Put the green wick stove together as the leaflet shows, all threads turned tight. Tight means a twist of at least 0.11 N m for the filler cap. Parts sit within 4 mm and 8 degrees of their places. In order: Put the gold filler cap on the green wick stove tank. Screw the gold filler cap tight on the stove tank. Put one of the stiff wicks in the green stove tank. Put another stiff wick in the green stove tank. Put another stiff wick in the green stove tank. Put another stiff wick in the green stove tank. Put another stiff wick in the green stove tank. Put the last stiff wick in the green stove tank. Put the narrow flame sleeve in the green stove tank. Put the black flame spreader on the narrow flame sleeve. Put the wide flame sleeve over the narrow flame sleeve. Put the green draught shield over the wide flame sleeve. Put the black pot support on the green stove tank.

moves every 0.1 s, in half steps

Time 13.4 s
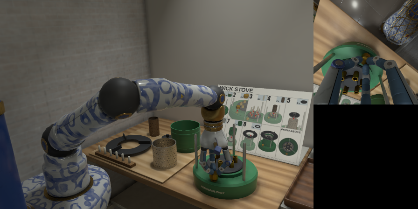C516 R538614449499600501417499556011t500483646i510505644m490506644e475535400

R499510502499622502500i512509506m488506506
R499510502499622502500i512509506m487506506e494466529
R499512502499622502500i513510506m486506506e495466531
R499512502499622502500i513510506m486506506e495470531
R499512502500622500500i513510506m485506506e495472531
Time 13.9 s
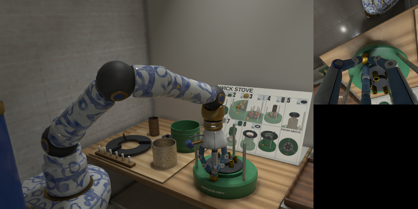C516 R538613449499600500522500598014t500483646i512507645m489507645e473526408

R499512502500622500500i513510506m484507506
R500512500499622502500i505503502
R501512498499622502500i494495498m484508507
R503512499499616502500i492494496m484508507e503490520
R501512498499574502500i493495497m483508507e504502505
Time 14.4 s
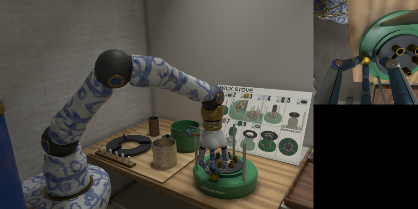C516 R538613450499600500595501531019t500483646i517510648m487507645e472520415

Rm483508507
hold
Rm482508507
R502510496t500497500i503501500m478511507
R502502496t500495500i505502500m475512507
R502494496502496501500m474513506
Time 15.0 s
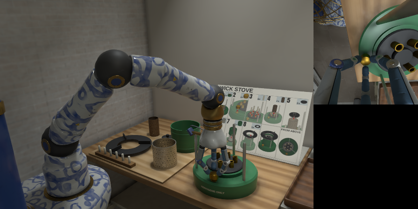C516 R538613449499600500596501527032t500479646i518510647m473514651e472520415

R502494496502454501500m483509503
R500494500500408500500i501501500m508497497
R500498500500386500500m515493496
R500500500502382501500m513494496
R499500502502382501500m507496498
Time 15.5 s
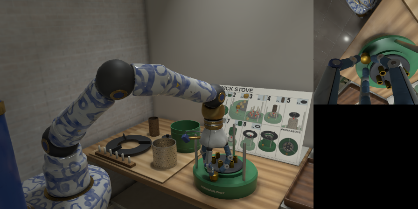C516 R538612449499600500551500586031t500478646i519511647m477513648e473525408

R500500500500382500500e506526476
R500500500500382500500
R500500500500380500500
R500500500501380498500
R500500500501380498500t500502500i497498500m503498500
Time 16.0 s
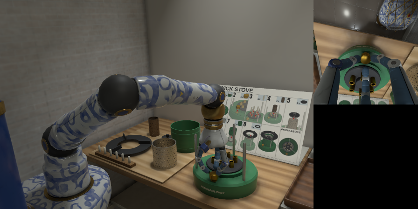C516 R538612449499600500438499579029t500478646i519511647m480511647e475533402

R500500500500380500500t500505500i495497500m505497500
R501500503500382500500
R501500503500380500500t500504499i495497498m506497498
R500500500500382500500t500510496i487493493m514493493
R500500500502380501500t500501500i501500500m500501500
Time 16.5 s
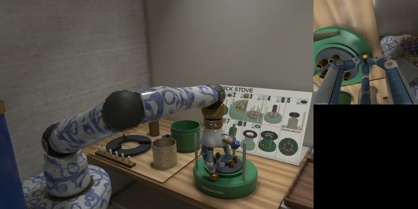C516 R538612449499600500402499482005t500487644i509505643m492505644e477542397

R500502500502388501500i504502502m496502502
R500512500500430500500t500495502
R500520500500482500500
R500514500500544500500
R499512502500592500500
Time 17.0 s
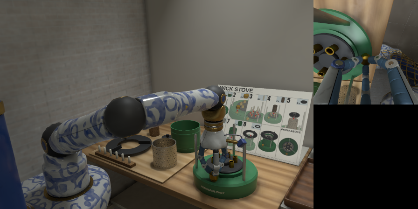C516 R538614449498600500411499454016t500483646i514507645m486508647e478545396

R499512502500616500500i502502503
R499512502500622500500i502503503m499500500
R501512503500622500500
R501512503500622500500i502505504
R501512503500622500500i503505504
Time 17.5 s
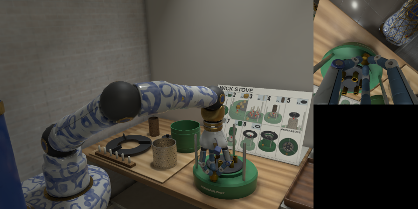C516 R538614449499600500423499564016t500483646i513506645m485508646e476537400

R501512503500622500500t500502499i500502501m503498499
R501512503500624500500t500505498i496500499m507496497
R502512501500624500500i496500499
R503510499500622500500
R501510498500622500500
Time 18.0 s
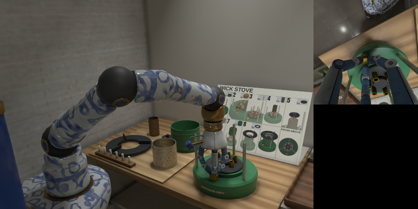C516 R538614450499600500511500599014t500485645i513505644m486508646e474529405

R501510498500622500500
R501510498499622502500
R500510500499624502500
R498510499497614501500
R498510499498574499500
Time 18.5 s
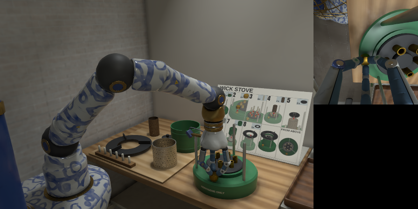C516 R538614450499600500595501532014t500486645i513506644m485508646e473522413

R498510499500530500500
hold
hold
R498500499499502502500t500501499i497500499m506497497
R498490499499494502500t500498500i501502501m501499499
R498490499500454500500t500493502i505504502m496502500
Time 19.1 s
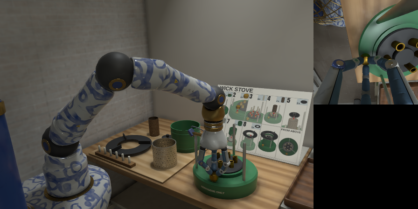C516 R538614449499600500596501528013t500486645i512506644m487508646e472521414

R500494500500410500500t500492502i507505502m494503501
R500498500500386500500e508524472
R502500501500380500500i503502501
R500500500502382501500
R500500500502380501500
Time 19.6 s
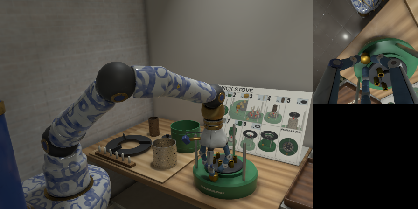C516 R538613449499600500531500595028t500478647i519511647m481511646e474527406

R500500500500382500500
R500500500501380498500
R500500500501382498500
R500500500500382500500t500503500i497499500m502499500
R499500502500380500500t500503499i496498499m503498499
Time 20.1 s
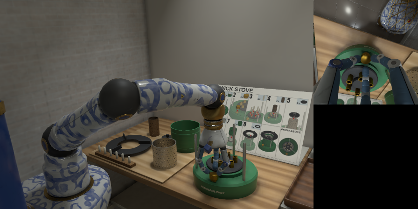C516 R538612449499600500430499572027t500479647i519511647m481511647e475536400

R499502502500380500500t500511495i486492493m514492493
R500502500500380500500t500503500i497498500m503498500
R500500500500380500500t500507498i491495496m508495496
R500500500500380500500t500496502i504502503m496503503
R500502500500388500500t500502499i496498498m504498499
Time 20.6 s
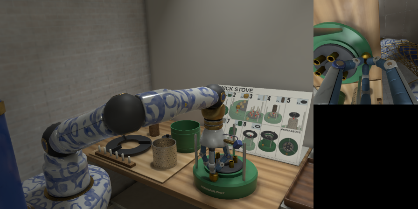C516 R538613449499600500404499471008t500486644i510506644m490506643e477544396

R500512500502430501500t500497502i505503503m495503503
R500518500500482500500
R500514500500544500500
R500512500500592500500i505503503
R500512500500616500500m495503503
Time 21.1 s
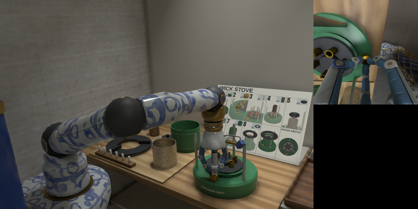C516 R538614449499600500404499472012t500484646i511506644m489507644e478545396

R500512500500622500500i506504504m494503504
R500512500499622502500i507505504m494504504
R500512500499622502500t500499500i508505504m493504504
R500512500499622502500i509506505m492505505
R498512499500622500500i509507505m491505505
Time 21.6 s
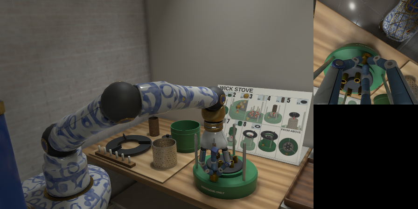C516 R538614449499600501431499572012t500483646i511506644m489506644e476536400

R497512501499622502500i510507505m490506505
R499512502499624502500i511508505m489506505
R499512502499622502500i511508506m489506506
R499512502499620502500i511509506m488506506
R499512502499622502500i512509506m488506506
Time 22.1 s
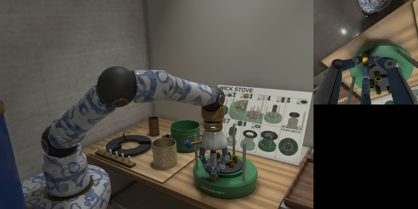C516 R538614449499600500532500595014t500483646i512507645m488507645e474528406

R500514500499622502500m488507506
R501514498499624502500i498498498m487508506
R499512497499616502500i493495496
R500512500499574502500m486508506
Ri496497498m485508506
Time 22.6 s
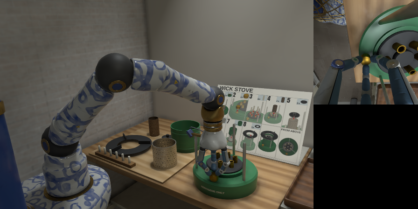C516 R538614449499600500596501528018t500483646i517510647m488508645e473522413

hold
Ri499499500m484508507
Rt500497500i502501500m480510506
R501502498t500495500i504502500m478512506
R501494498502494501500m476512506
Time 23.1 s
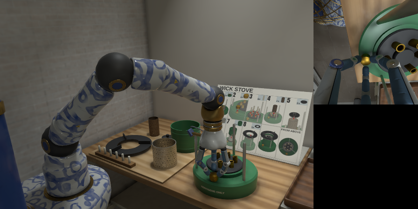C516 R538614450499600499596501527024t500480646i517510646m481511648e472521413

R501492498502454501500m487507502
R499494502502410501500m507496497
R500498500500388500500m513493496
R500500500500380500500
R500500500500382500500
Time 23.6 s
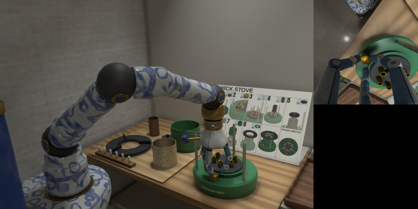C516 R538613449499600500541500591030t500478646i519511646m479512647e473527407

R500500500502382501500e507528477
R500500500502380501500
R500500500500380500500
R502502501501382498500
R500500500501382498500t500502500i498499500m503498499
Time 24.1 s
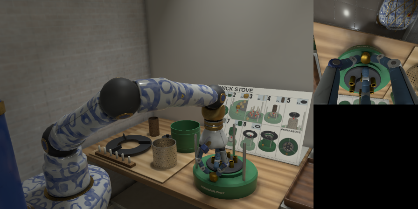C516 R538613449499600500439499579029t500478646i519511646m480511647e475535400

R500500500500380500500t500505500i496498500m505497499
R499500502500380500500
R499502502500382500500t500503499i496498498m504498498
R500500500500382500500t500510495i486492493m514493493
R500500500500380500500t500501499i498499499m502500499
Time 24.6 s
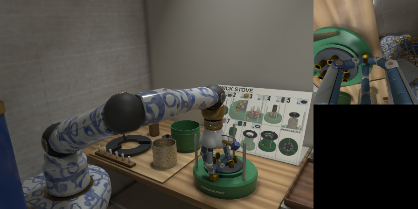C516 R538613449498600500400498493012t500485645i512507644m488507644e477543397

R500502500503388499500t500506498i492496497m507496497
R500512500503430499500t500510496i488493493m511493494
R500518500500480500500t500512494i487492491m513492492
R499514502497544501500t500492504i509505505m492505505
R498508499497592501500e497486505
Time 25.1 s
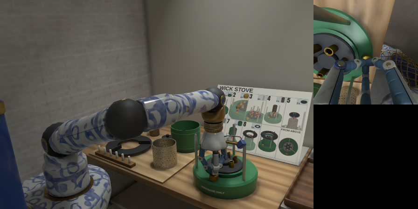C516 R538615450499600500407499463001t500491642i508504643m492504643e478546395

R498508499500616500500t500489506
R501510498500622500500t500488505i508505504m492505504
R501510498499622502500t500487505i508506504m492505504
R501510498499622502500t500486506i509507505m491505505
R502510496499622502500t500486506i509507505m491506505
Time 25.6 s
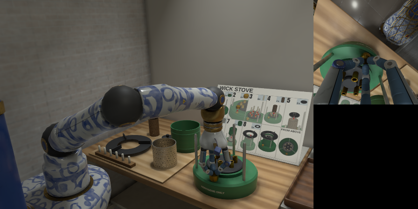C516 R538614450499600500423499564011t500487644i511506645m487507646e477539398

R501512498499622502500t500486506i509507505m490506505
R499512497499624502500t500486506i510508505m499501500
R499512497500622500500t500485506m503498498
R500514496500622500500i510508504m503497498
R497514496499614502500t500485506i505504502
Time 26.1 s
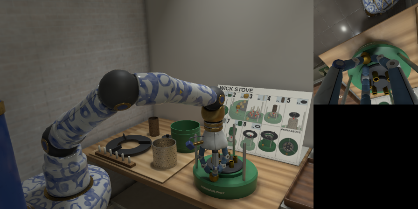C516 R539615450500600500521500598023t500483647i520513649m484509647e475531404

R495514497501574503500t500484506i497497499
R498504499502530501500t500498501i495495498
Rt500509497i495496498
Rt500511496
Rt500505497i499499498m499499500
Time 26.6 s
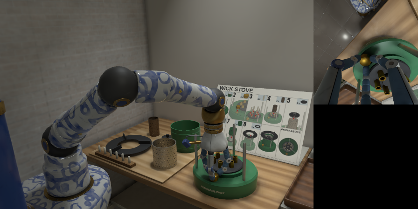C516 R538616449499600500542500591024t500478649i517510648m485510646e474529406

R498494499t500497497i504502498m493502500
R500488500t500495497i506503498m492502500
R500490500m493502500
Rt500498500i503501500m498502500
R500508500t500500501i500500501m500501500
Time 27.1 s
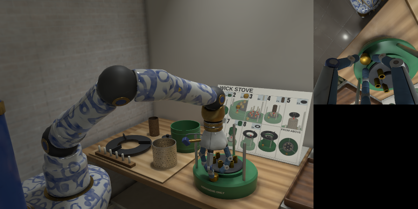C516 R538614449499600500542500591036t500474646i523513646m477513646e474528406

R500516500
R500516500
R500510500t500502500i498499500m502499500
Rt500505500i495498500m504498500
Ri495498500m504498500
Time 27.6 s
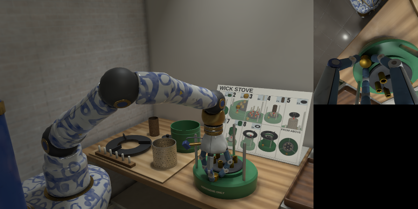C516 R538617449499600500543500591029t500477646i519511647m480512646e475530405

R500500500t500504500i496497500m504498500
Rt500499500i496497500m504498500
Rt500501500i499499500m501499500
Rt500511496i487493493m512493494
Rt500521490i476486484m524486485
Rt500526485i468482476m531482477
R500502500500508500500
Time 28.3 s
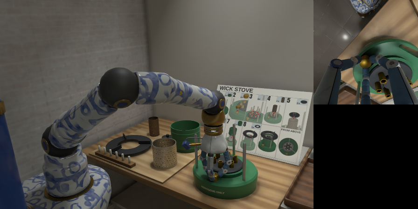C516 R538617449499600500543500591022t500481646i516509646m483510646e475530405

R500502500500516500500i470483477
R500502500500524500500
R500504500500530500500t500523487m529481479
R499504502500534500500
R499504502500534500500i467486477m527479479
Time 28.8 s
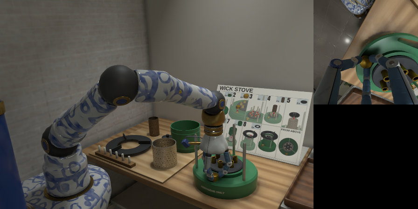C516 R538618449499600500562501579022t500481645i518507646m485512645e475528407

R499504502500532500500
R499504502500528500500
R500504500500518500500
Ri466488477m526478479
hold
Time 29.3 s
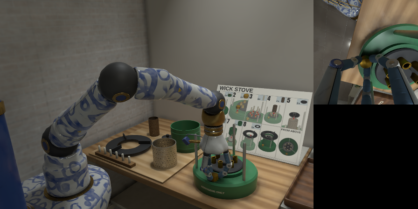C516 R538618449499600500575501566022t500481645i517508646m485512645e474527408

hold
R500500500500500500500m525477479
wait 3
Rt500515493i479491488m517486489
Rt500503499i496498499m503497499
Rt500499500i501500500m499500500
Rt500499500i500501500m499500500
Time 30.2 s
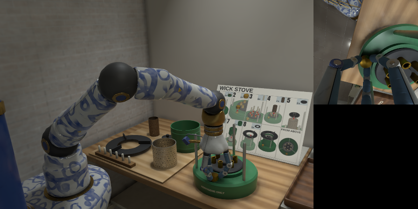C516 R538617449499600500575501566024t500480646i518508647m484513646e474527408

Rt500498500i500501500m499500500
Rt500498500i501501500m498500500
Rt500497499i502502499m498501499
Rt500499499m498501499
Ri502502500m498500500
Rt500499501m498500501
R500490500t500495501i504503500m495501501
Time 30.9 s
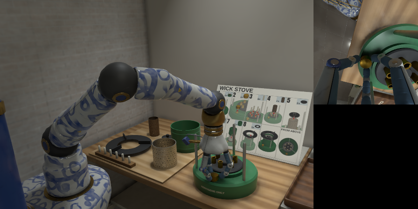C516 R538618449499600500575501566032t500476645i522511646m480514646e474527408

R500464500t500495501i503503500
R500434500500502500500
R499404502m498500500
R496392503500502500500t500504500i497498500m503497500
R487400507
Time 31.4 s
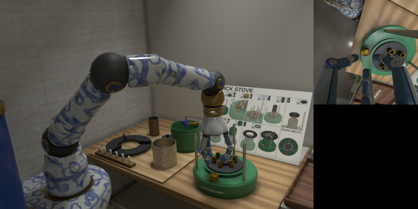C516 R538599450499600501576500565039t500472646i524514646m476514646e469520410

R477418515499502502500t500504500i496498500
R464440526499502502500t500504500i496498500m504498500
R449458537500504500500t500504500m504498500
R435476547t500499500i499500500m501500500
R421492556499502502500t500504499i495497498m505497498
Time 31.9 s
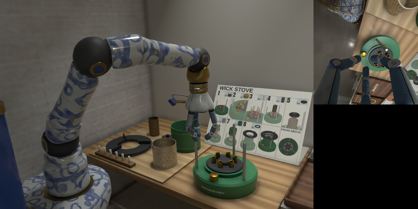C516 R527584457500600500578500563027t500478646i519511646m481511646e459510414

R409510568501502503500t500502500i498499500m502499500
R399524574502504501500t500504499i496497498m505497498
R392532577502504501500t500499501i502501501m499500501
R392536577501504503500t500502499i498499499m502498499
R392540579501504503500t500499501i502501502m498501502
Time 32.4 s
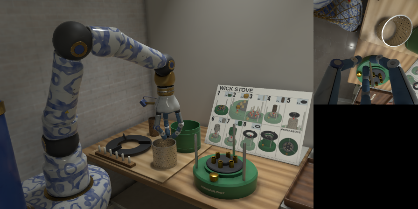C516 R500590476499600499580501560021t500481646i516509645m484509646e446500423

R395544576502504501500t500502499i498499499m502499499
R395552576t500506498i493496497m508496497
R398558575504504502500t500499501i500500501m499501501
R399562574
R407562567501504503500m495503502
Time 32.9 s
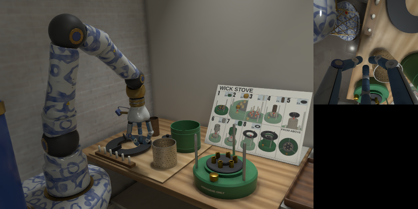C516 R473605495500600499582501557019t500482646i515509646m485509646e439495438

R421556556
R444546543i501501500
R470534523504500502500
R489522508
R499512502
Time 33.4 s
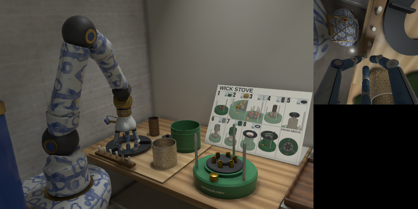C516 R460615504499600499583501556023t500480647i517510647m483510647e445496448

hold
hold
hold
R500518500
R501536498t500504500i498498500m502498500
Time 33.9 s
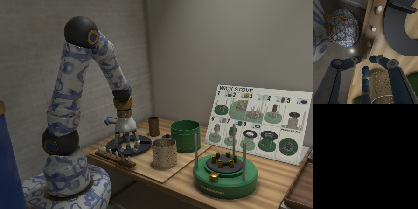C516 R460618504499600500583501556023t500480647i517510647m483510647e447497448

R503538499t500506500i496497500m504497500
R500530500t500506500i496497500m504497500
R498516499501500498500t500506500i495498500m505498500
Rt500506500i495498500m505498500
R500500500t500506500i495497500m505497500
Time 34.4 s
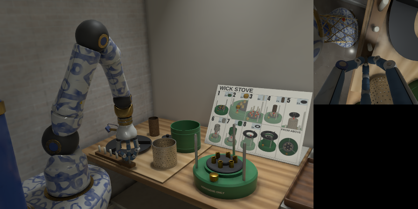C516 R461624504499600500583500556009t500489647i511507647m489507647e452500451

Rt500506500i495497500m505497500
Rt500504498i495497497m505497497
R502498501t500509494i489494492m511494492
R503484499t500513491i484491488m517490488
R508466497t500513492
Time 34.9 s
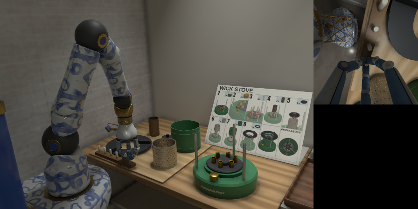C516 R461623504499600500583500556004t500491646i509506646m490506646e451499450

R524450492
R545438487
R566420480
R578408475
R584412473
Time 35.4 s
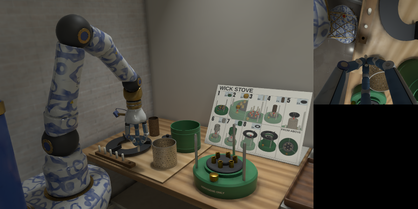C516 R474604500499600501583500556004t500492646i509506646m490506646e441496441

R585424474
R593436472498502499500
R602450467
R612466466
R620478463
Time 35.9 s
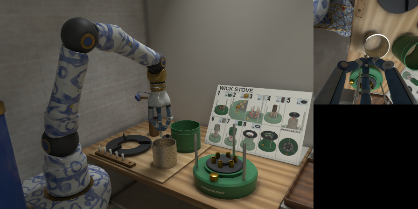C516 R499589493499600501583500556004t500492646i509506646m490506646e450499434

R626490462498500499500
R630500462
R630508462
R628514461
R628518461e579566514
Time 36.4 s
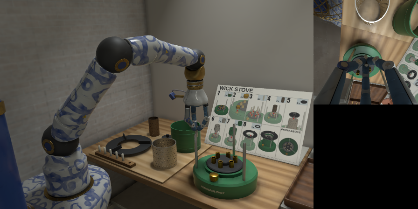C516 R532588483498600501583501556004t500492646i509506646m490506646e472514430

R627522464e573570524
R606524469
R580526476
R546526485496500498500i485491491m517491489
R518524496
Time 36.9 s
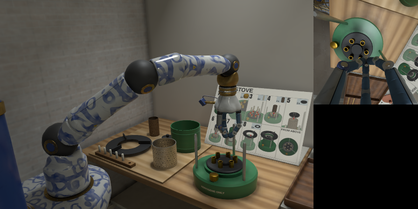C516 R557594476498600500583501556004t500492646i509506646m490506646e487530436

R504514502
R502506501501500498500
hold
R500500500
hold
hold
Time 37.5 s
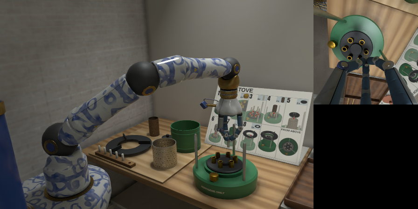C516 R557596476499600500583501556004t500492646i509506646m491506646e487531435

R497512501502500496500
R496522500503500495500
R495526497505500496500
R498524499505500496500
R500524500504500497500
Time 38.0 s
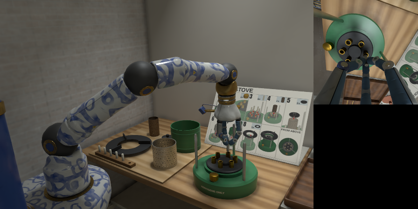C516 R557601476502600503583497556004t500492646i509506646m491506646e486530432

R500522500
R500522500
R500522500t500509495i488493493m513493492
R500518500t500503499i496498498m505498498
R500510500t500499500i501500500m499500500
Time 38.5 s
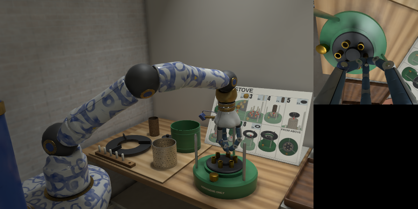C516 R557607476503600503583496556005t500491646i510506646m490506647e487532431

Rt500499500i501501500m499501500
Rt500498500i501501500m499501500
Ri502501500m498501500
Rt500494500i505503500m495503500
Rt500492500i506503500m494503500
R497490501i504502500m496502500
